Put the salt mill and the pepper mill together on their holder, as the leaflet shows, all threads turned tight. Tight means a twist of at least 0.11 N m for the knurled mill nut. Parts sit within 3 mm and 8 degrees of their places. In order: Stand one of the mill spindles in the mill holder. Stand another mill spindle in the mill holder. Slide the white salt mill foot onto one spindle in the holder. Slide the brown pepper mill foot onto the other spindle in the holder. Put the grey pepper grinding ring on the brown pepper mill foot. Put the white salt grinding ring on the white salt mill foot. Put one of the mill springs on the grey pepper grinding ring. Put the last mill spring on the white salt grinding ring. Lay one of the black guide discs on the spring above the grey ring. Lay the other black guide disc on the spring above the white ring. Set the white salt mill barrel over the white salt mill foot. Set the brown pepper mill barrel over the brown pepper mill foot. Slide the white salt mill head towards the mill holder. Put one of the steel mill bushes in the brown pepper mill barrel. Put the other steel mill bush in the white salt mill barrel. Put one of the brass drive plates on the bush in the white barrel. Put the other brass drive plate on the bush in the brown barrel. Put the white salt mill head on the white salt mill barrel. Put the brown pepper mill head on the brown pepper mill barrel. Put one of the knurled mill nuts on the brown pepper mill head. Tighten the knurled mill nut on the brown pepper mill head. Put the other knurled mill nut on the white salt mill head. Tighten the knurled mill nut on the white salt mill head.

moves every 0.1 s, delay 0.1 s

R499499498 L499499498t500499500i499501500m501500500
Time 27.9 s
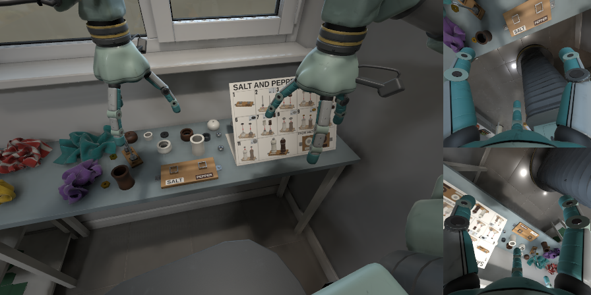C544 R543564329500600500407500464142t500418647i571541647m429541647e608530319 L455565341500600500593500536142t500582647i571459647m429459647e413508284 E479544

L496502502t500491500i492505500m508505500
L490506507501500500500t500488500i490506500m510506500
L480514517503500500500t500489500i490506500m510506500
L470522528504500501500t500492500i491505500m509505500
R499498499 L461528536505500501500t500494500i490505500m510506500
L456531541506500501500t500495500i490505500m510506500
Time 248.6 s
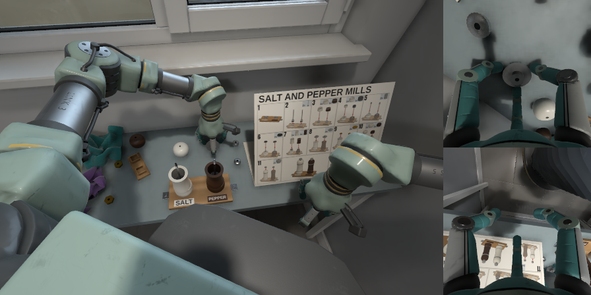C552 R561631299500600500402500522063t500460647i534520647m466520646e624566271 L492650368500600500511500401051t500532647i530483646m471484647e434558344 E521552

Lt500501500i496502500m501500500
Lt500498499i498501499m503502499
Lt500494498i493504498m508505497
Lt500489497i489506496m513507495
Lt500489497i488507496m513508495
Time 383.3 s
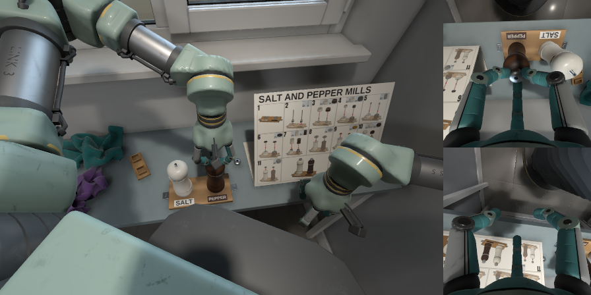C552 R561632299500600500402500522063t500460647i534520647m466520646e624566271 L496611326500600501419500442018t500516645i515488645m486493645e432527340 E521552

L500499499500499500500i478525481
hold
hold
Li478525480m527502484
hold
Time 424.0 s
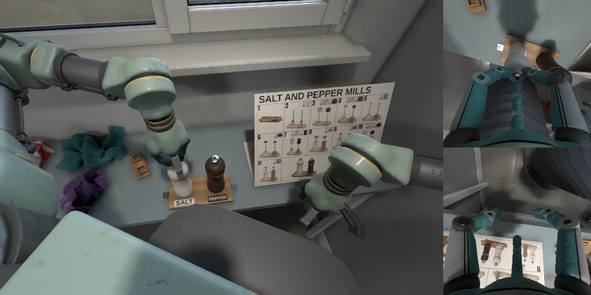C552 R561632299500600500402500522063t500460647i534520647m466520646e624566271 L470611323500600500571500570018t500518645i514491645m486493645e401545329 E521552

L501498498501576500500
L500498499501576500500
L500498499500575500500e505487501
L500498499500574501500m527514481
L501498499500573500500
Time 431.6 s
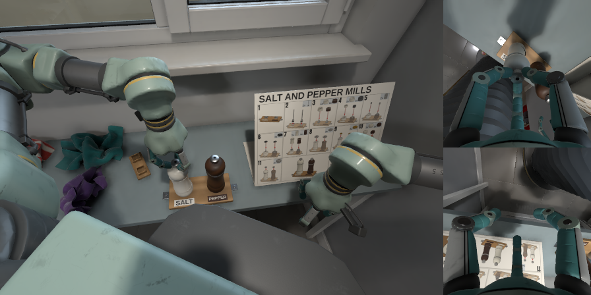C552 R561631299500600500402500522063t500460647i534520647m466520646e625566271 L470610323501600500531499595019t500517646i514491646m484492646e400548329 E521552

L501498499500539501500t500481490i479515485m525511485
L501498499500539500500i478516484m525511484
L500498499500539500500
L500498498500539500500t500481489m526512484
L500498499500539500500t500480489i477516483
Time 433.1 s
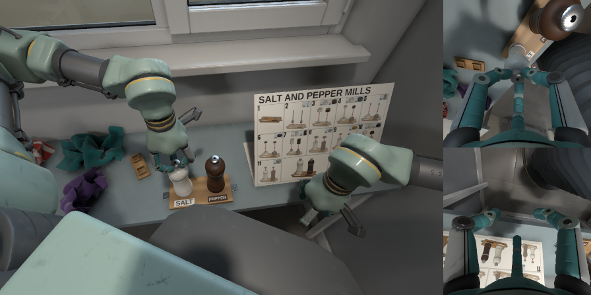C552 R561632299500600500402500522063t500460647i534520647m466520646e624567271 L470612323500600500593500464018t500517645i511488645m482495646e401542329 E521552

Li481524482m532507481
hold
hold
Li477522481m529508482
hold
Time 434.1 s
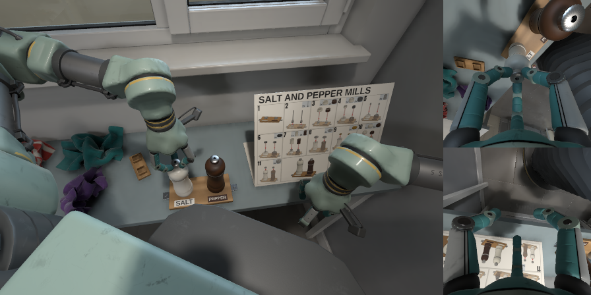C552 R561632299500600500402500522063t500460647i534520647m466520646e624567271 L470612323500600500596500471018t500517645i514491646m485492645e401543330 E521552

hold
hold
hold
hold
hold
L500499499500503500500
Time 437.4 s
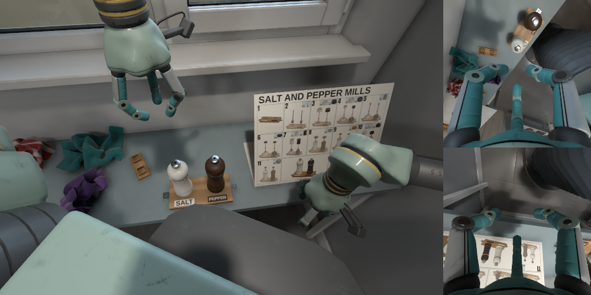C552 R561632300500600500402500522063t500460647i534520647m466520646e624567271 L470562323500600500595500470036t500526646i523487646m478487646e401517322 E521552

hold
hold
hold
hold
hold
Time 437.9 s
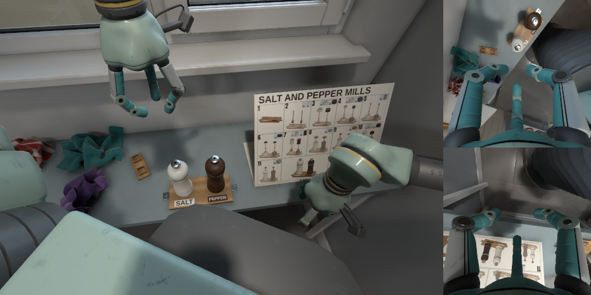C552 R561632299500600500402500522063t500460647i534520647m466520646e624567271 L470562323500600500595500470036t500526646i523487646m478487646e402516322 E521552

hold
hold
hold
hold
hold
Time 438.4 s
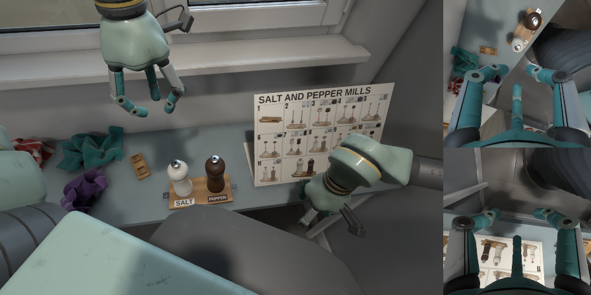C552 R561632299500600500402500522063t500460647i534520647m466520646e624567271 L470562323500600500595500470036t500526646i523487646m478487646e402516322 E521552

done
